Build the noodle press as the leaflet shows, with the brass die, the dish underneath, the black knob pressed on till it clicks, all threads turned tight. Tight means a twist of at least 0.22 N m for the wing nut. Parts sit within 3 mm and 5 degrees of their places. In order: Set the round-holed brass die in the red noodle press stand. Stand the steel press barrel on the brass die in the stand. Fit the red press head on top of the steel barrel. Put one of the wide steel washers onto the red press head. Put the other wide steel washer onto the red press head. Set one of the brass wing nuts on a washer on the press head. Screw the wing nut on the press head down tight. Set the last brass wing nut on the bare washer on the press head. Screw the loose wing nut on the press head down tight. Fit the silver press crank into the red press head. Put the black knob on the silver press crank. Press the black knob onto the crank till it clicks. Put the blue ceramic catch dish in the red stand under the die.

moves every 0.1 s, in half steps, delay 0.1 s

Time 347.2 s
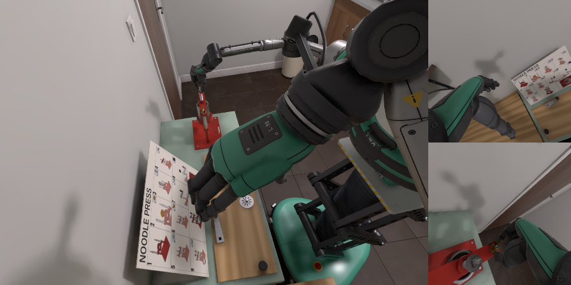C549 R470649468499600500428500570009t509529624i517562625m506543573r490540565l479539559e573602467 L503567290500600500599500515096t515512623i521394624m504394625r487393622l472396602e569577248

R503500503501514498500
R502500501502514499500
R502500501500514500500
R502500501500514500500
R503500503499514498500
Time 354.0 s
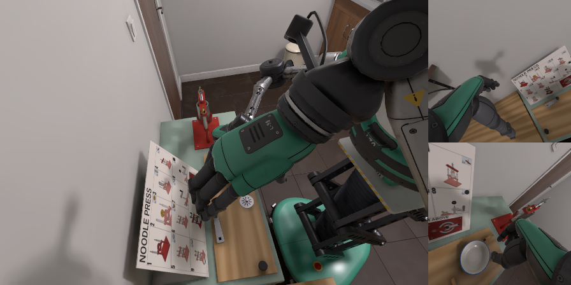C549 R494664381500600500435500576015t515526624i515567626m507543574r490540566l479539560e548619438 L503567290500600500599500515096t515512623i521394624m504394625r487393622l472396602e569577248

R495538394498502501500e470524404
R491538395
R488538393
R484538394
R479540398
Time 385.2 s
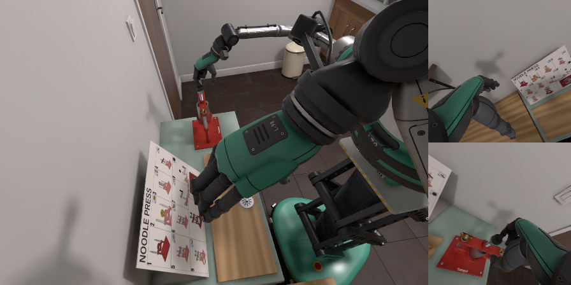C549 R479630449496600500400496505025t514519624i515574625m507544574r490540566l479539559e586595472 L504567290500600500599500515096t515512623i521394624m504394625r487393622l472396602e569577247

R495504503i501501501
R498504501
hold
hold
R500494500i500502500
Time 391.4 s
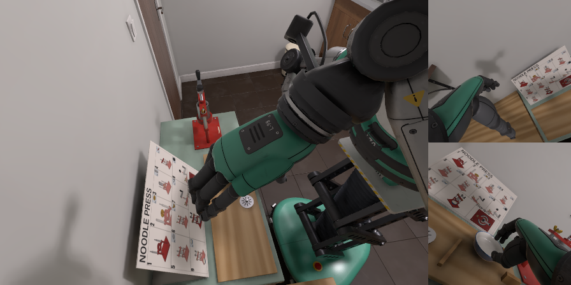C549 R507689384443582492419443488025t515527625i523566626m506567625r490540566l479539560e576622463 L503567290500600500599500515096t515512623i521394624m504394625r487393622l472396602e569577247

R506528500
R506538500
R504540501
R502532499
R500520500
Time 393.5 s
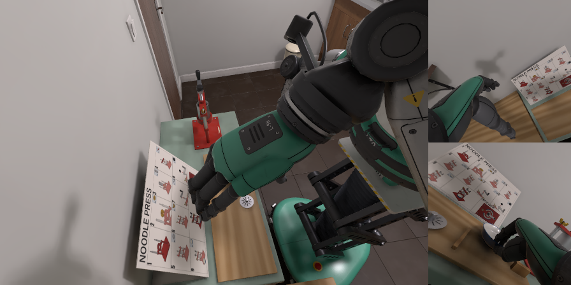C549 R508698384443582492419443488000t515541624i524553626m507555625r490540564l479539558e576627460 L503567290500600500599500515096t515512623i521394624m504394625r487393622l472396602e569577247

R503458534498504501500i498490496m499490495r500500497l501500497
R506456562498508501500r500500497l500500498
R509466589500510500500r500500497l500500498
R509482603501512502500
R507496610501514502500r500501497l500501498
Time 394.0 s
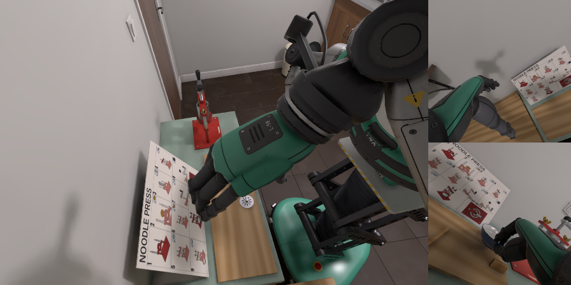C549 R510689398443582495418443493000t515541624i524553626m506555625r491540560l479540554e581617467 L503567290500600500599500515096t515512623i521394624m504394625r487393622l472396602e569577247

R505506611500514500500
R500508610500514500500
R496512611500514500500r499501499l500501499
R488514611500514500500
R479516609500514500500
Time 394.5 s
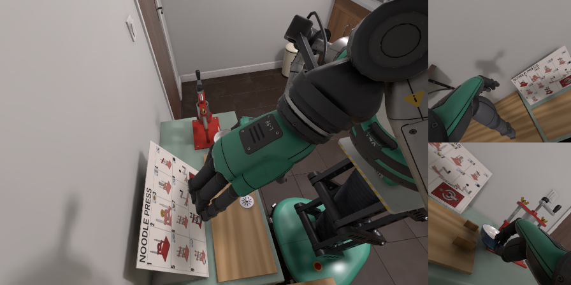C549 R510691426443582502418443503000t515541624i524553626m506555625r490541557l478541552e589604472 L503567290500600500599500515096t515512623i521394624m504394625r487393622l472396602e569577247

R466514596500514500500t503518493r500501499l500501499
R449514580500512500500
R438510556502508499500
R436506533502506501500
R442504515
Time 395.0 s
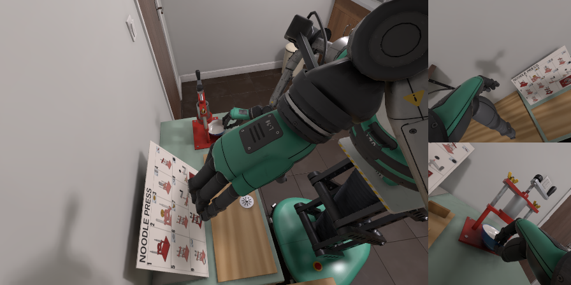C549 R499695447443582507418443510000t515541624i524553626m506555625r490542556l478542551e589603472 L503567290500600500599500515096t515512623i521394624m504394625r487393622l472396602e569577247

R450502505
R461502502
R475500500
R485500500
hold
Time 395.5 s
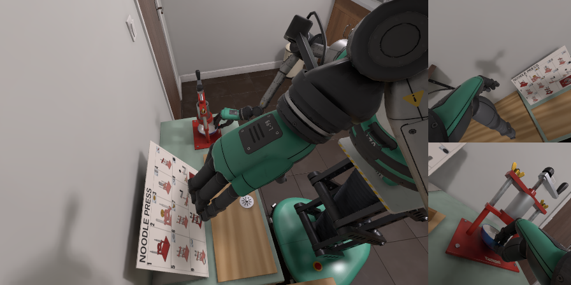C549 R489696448443582508419443511000t515541624i524553626m506555625r490542556l478542551e586608470 L503567290500600500599500515096t515512623i521394624m504394625r487393622l472396602e569577247

hold
hold
hold
Ri497489496r500501500l501499501
hold
Rl501499501
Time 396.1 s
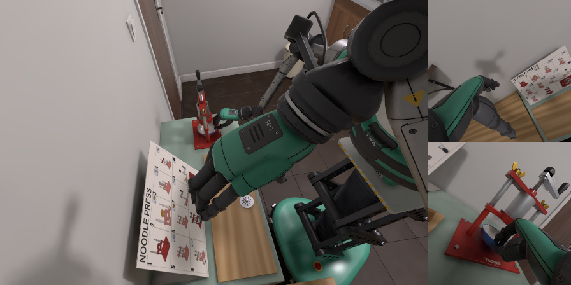C549 R488696448443582508419442511000t515541624i524553626m506555625r490542556l478542551e585609470 L503567290500600500599500515096t515512623i521394624m504394625r487393622l472396602e569577247

Rl501498501
hold
Rl501499501
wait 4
R500500500499500502500
R498502501e491502496
R496506501497500505500
R494504502496500509500
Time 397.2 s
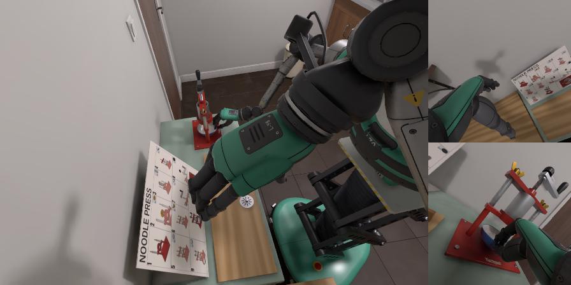C549 R488696448442581508419442511000t515541624i524553626m506554625r490543557l479540553e585609470 L503567290500600500599500515096t515512623i521394624m504394625r487393622l472396602e569577247

R497510503496500509500
R496508501498500509500
R496508501498500507500
R498508501
R499508502
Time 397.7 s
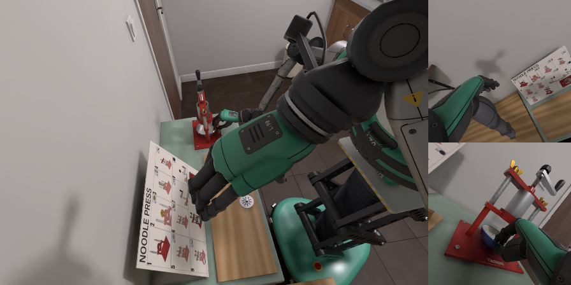C549 R487698449437578506423437513000t515541624i524553626m506554625r490543557l479540553e583612469 L503567290500600500599500515096t515512623i521394624m504394625r487393622l472396602e569577247

R500506500
R500504500
R500504500
R500498500
hold
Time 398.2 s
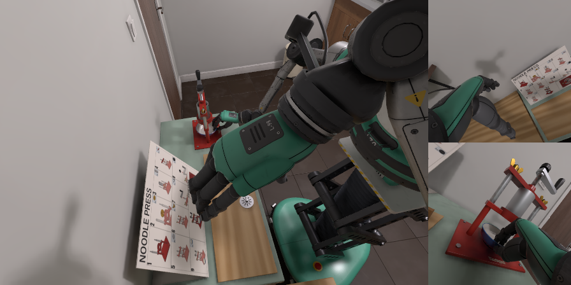C549 R486699449436577505424436513000t515541624i524553626m506554625r490543557l479540553e582613468 L503567290500600500599500515096t515512623i521394624m504394625r487393622l472396602e569577247

hold
R500500500
hold
hold
Rt502515495i498491497m499492496l500499501
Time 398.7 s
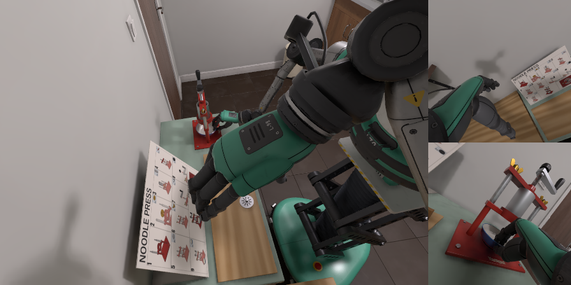C549 R486699449437577505424436513000t515541624i524553626m506554625r490543557l479540553e583613468 L503567290500600500599500515096t515512623i521394624m504394625r487393622l472396602e569577247

Rt501506498i499497499m500497499
Rt500499500i500501500m500501500l500501500
Rm500501500l500501500
Rt500498500i500502500m500502500
Rt500498500i500502500m500502500
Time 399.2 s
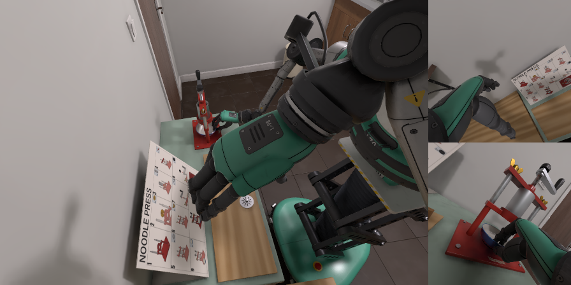C549 R486699449436577505424436513001t515539624i525555626m507556626r490543556l479540553e583613468 L503567290500600500599500515096t515512623i521394624m504394625r487393622l472396602e569577247

Rt500495500i500507500m500505500r500499501
Rt500490500i499512499m500509499r500498503l501499502
Rt500485500i499515499m500513499r500497504l501498503
Rt500482500i499516500m500516500r500499506l500500505
Rt500482500i500516500m500518500
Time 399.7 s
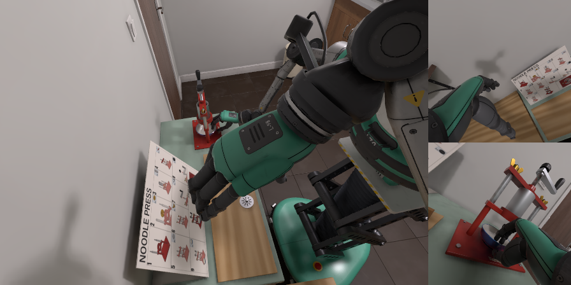C549 R486699449437577505424436513023t515529624i524567625m507566625r490541559l479539555e582613468 L503567290500600500599500515096t515512623i521394624m504394625r487393622l472396602e569577247

Rt500482500i500512500m500520500r500500504l500501503
Rt500479501m500521500
Rt499475501m500521499r500500502
R496492501t499472501m500521499
Rt499468500m500521498
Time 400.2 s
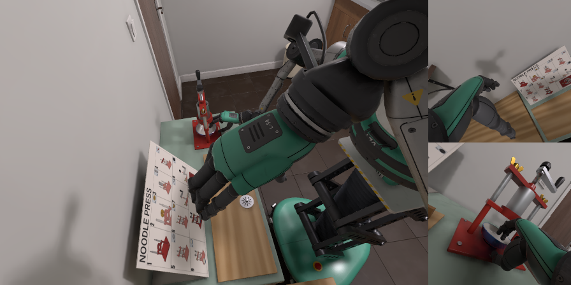C549 R487700449437577505424437513040t516526622i524584625m506577626r490540565l478539559e582613468 L503567290500600500599500515096t515512623i521394624m504394625r487393622l472396602e569577247

Rt499465500m500522497
Rt499462499m500522497
Rt499460498m500524497
Rt500456497m500525496
Rt500454496m500526496
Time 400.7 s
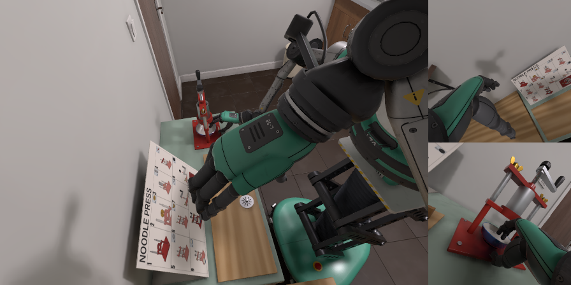C549 R487700449437577505424437514041t516525623i524584625m506578626r490540566l479539559e583613468 L503567290500600500599500515096t515512623i521394624m504394625r487393622l472396602e569577247

R498486499m500528495
R502482499t501456496m500530495
R516472498t501458496
R534460497t501461497
R554452494504498501500t497478500m502512499
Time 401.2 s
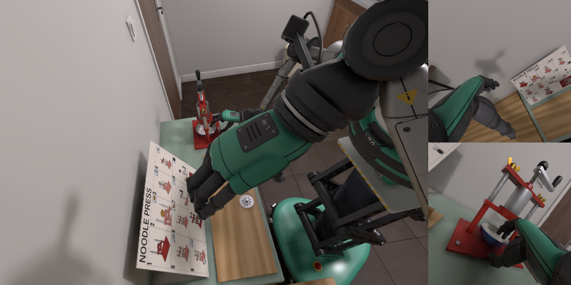C549 R490698450437578505424437515065t519507624i524584625m503590624r490540566l479539559e584612469 L503567291500600500599500515096t515512623i521394624m504394625r487393622l472396602e569577247

R566454493503496497500t497508502m503495502
R581450493503494489500t498517502m502490503
R587444491504492482500t499506501
R588436489503490479500t500503500m500495500
R590434487500490477500t500503500m500495500
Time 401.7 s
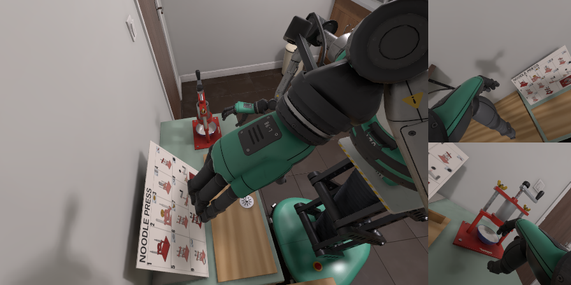C549 R508685448443582504419443510067t515505625i524584625m506589625r490540566l479539559e594595474 L503568290500600500599500515096t515512623i521394624m504394625r487393622l472396602e569577247

R587432485500490477500t500507500i500497500m500498500
R581436485500492477500t500501500i500501500m500499500
R563450487501494481500t500502500i500499500m500498500
R543468491501494487500t500499500i500501500m500499500
R522484496
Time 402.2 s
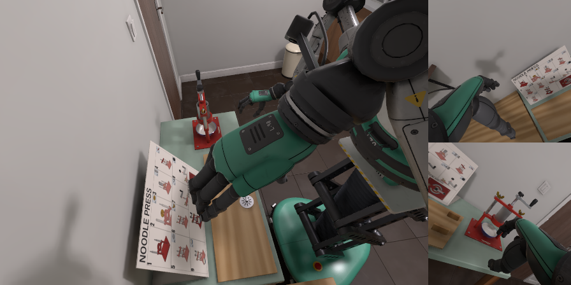C549 R528671444458591502409458505060t515509625i524583625m506585625r490540566l479539559e608570470 L503567290500600500599500515096t515512623i521394624m504394625r487393622l472396602e569577247

Ri500501500
hold
hold
hold
hold
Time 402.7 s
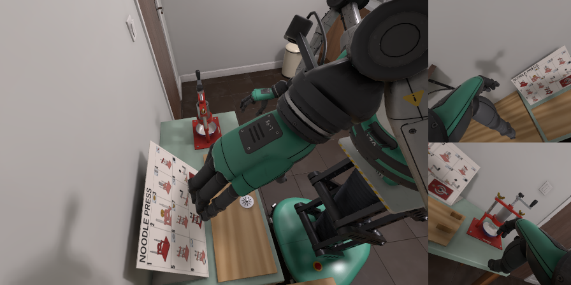C549 R529670444459591501409459504060t515509625i524584625m506584625r490540566l479539559e611566469 L503567290500600500599500515096t515512623i521394624m504394625r487393622l472396602e569577247

hold
hold
hold
hold
hold
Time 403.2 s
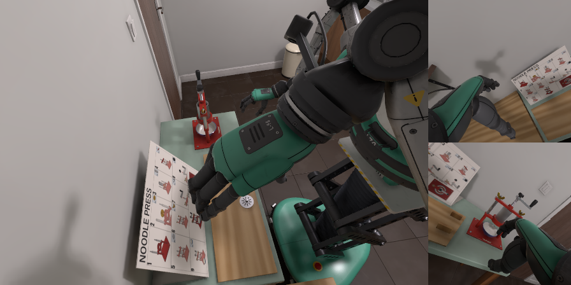C549 R529670444459591501409459504060t515509625i524584625m506584625r490540566l479539559e611566469 L503567290500600500599500515096t515512623i521394624m504394625r487393622l472396602e569577247

done
